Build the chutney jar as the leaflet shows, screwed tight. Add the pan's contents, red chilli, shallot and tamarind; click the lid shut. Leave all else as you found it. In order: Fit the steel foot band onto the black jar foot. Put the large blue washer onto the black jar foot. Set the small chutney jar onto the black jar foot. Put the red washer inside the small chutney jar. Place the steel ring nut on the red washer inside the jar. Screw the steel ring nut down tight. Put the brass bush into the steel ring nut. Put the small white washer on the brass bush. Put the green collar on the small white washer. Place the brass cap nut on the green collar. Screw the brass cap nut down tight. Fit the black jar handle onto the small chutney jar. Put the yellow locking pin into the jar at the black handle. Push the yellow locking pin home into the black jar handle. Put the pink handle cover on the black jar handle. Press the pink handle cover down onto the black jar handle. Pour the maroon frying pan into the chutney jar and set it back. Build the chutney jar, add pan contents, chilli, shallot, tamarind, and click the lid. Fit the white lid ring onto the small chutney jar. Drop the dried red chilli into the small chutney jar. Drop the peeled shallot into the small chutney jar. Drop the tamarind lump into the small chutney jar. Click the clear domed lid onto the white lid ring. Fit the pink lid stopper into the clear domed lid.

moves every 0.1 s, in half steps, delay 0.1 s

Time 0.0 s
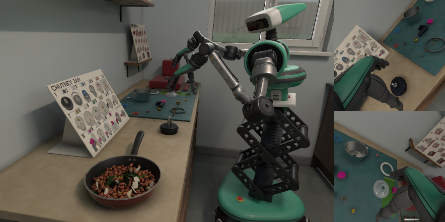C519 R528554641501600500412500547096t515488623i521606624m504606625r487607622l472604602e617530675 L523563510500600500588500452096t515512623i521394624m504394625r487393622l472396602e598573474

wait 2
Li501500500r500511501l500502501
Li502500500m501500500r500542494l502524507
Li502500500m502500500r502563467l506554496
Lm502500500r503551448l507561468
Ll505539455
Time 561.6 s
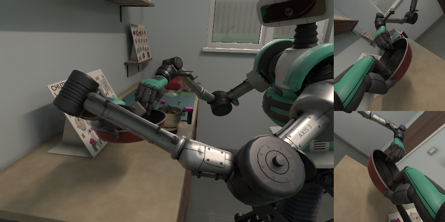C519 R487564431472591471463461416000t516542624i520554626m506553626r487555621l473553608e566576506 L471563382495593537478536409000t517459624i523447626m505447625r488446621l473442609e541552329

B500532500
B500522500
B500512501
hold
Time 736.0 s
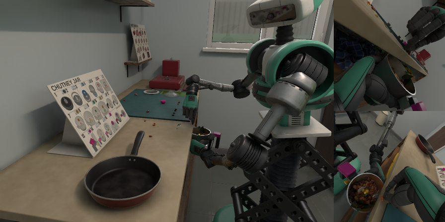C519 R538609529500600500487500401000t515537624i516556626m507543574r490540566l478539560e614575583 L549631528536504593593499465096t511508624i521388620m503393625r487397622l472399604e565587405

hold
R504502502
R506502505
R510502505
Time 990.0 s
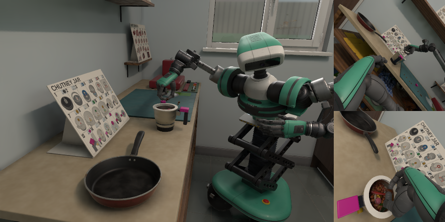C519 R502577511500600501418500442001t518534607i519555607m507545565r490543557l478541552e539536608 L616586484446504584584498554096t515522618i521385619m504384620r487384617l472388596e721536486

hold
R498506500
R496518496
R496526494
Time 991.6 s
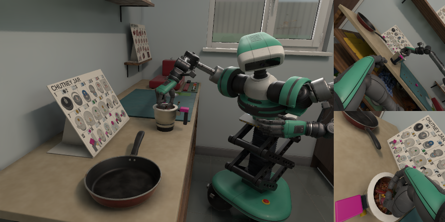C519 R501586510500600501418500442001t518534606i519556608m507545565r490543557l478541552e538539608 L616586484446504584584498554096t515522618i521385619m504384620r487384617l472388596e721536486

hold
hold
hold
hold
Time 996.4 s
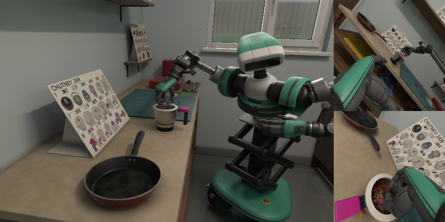C519 R501582510500600501418500443006t518532606i518562608m506544574r490540565l479539558e538538608 L616586484446504584584498554096t515522618i521385619m504384620r487384617l472388596e721536486

R500472500l500500501
hold
R500498500
hold
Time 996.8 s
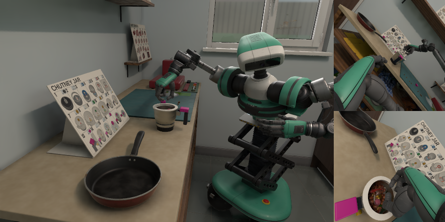C519 R501577510500600501418500443006t518532606i518562608m506544574r490540566l479539559e539536608 L616586484446504584584498554096t515522618i521385619m504384620r487384617l472388596e721536486

hold
hold
Rt500497504i499504505m500500504
Rt500486514i498517515m499501519
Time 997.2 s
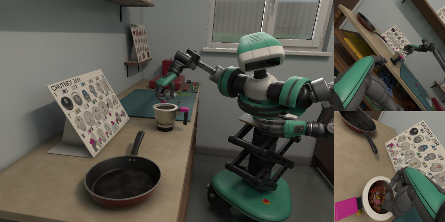C519 R501577510500600501418500443006t518532606i518562608m506544574r490540566l479539559e539536608 L616586484446504584584498554096t515522618i521385619m504384620r487384617l472388596e721536486

Rt501471518i502532517m499529544
Rt500463512i503536509m499555545
Rt499471503i506524501m501553528
Rt497484498i505508500m501537507
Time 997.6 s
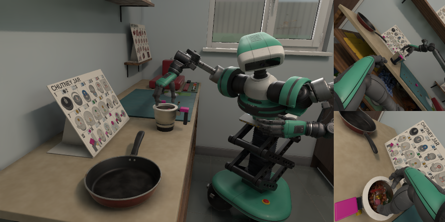C519 R500577510500600501418500442077t518498625i519599625m505581623r490540566l479539559e539536608 L616586484446504584584498554096t515522618i521385619m504384620r487384617l472388596e721536486

Ri504504499m501516500
hold
hold
Ri500503499
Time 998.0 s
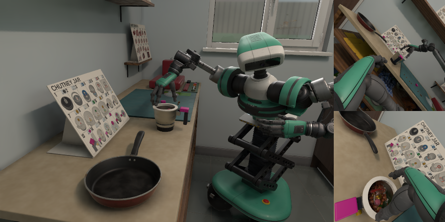C519 R500577510500600501418500443096t516488623i524602625m506606625r490540566l479539559e539536608 L616586484446504584584498554096t515522618i521385619m504384620r487384617l472388596e721536486

hold
R501490510t499510501i500497500m500495500
R503472532500496500500t499516501i500490500m500489500
R505466562500494500500t500516501i500490500m500488500
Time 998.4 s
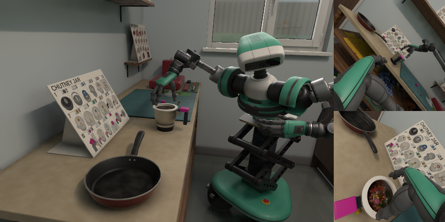C519 R501576512500600501418500442093t515494624i523600626m506603625r490540566l479539559e539536608 L616586484446504584584498554096t515522618i521385619m504384620r487384617l472388596e721536486

R506478594500492500500t500512500i500494499m500488500
R507494616500490498500i500493499m500488500e501528612
R508500622500490498500t500505500i500499500m500499500
R508502624500490498500t500509500i500496500m500498500r500501498l500501498
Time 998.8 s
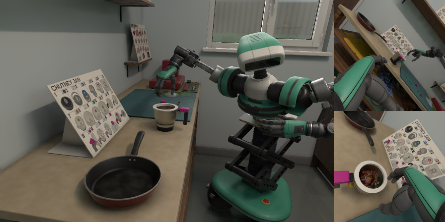C519 R502572532500600500422500437064t515508624i523589625m506587625r490540566l479539559e540537626 L616586484446504584584498554096t515522618i521385619m504384620r487384617l472388596e721536486

R508498622502490500500t500501500i500497500m501497500r500501500l500500501
R508500622502490500500t500498500r500500501
R508500624502490498500t500496500i500497500m500497500
R508500624502490498500
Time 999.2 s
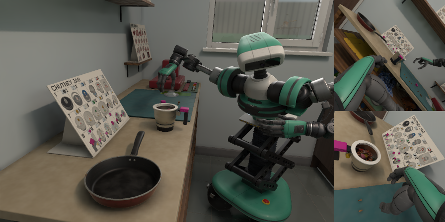C519 R503572558499600500427499432060t515510624i523586625m507585625r490540566l478539560e544548650 L616586484446504584584498554096t515522618i521385619m504384620r487384617l472388596e721536486

R508500622502488498500
R510500622502488498500
R508500624502490498500r500500499
R508500624502490498500
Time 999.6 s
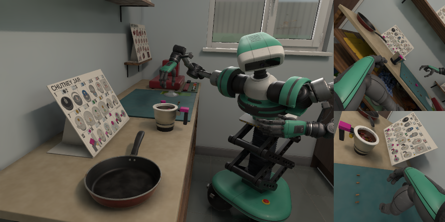C519 R505572584500600500432500427060t515509624i523585626m506584625r490540567l478539560e554563666 L616586484446504584584498554096t515522618i521385619m504384620r487384617l472388596e721536486

R508500622500490500500e545564534
R508498622502490500500
R508498624502490498500
R508498624502490498500
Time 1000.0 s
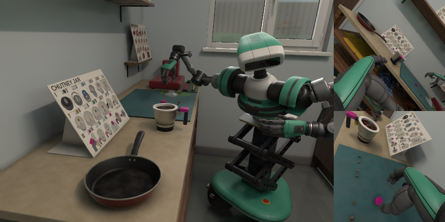C519 R507572609500600500437499422060t515509624i523585626m506584625r490540566l478539560e563578674 L616586484446504584584498554096t515522618i521385619m504384620r487384617l472388596e721536486

R506500624502490500500
R506502624502490500500
R508508624502490500500
R508522618502488498500e533512513
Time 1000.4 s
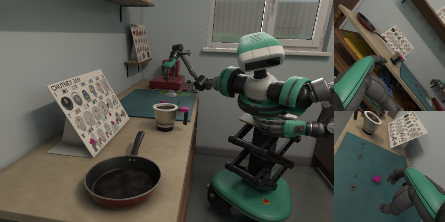C519 R509573636499600499443499418060t515509624i523585626m506584625r490540566l478539560e569587675 L616586484446504584584498554096t515522618i521385619m504384620r487384617l472388596e721536486

R505546608500488498500e554504524
R504566596500490498500e571498528
R505580582502492500500e566502523
R505580566502492502500e549512512
